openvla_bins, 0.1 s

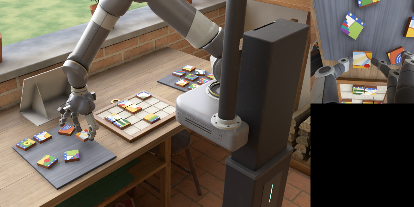R -277 111 1513, 1 87 49, -72 -34 61, 50, tips 0 -38 176, 30 112 167, 0 35 178, -30 111 167. Base. Camera 906, -2 -87 -49

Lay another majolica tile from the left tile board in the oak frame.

138 119 140 128 128 128 59 128 128 128 128 126 129 128 128 128 128 126 129 128 128 128
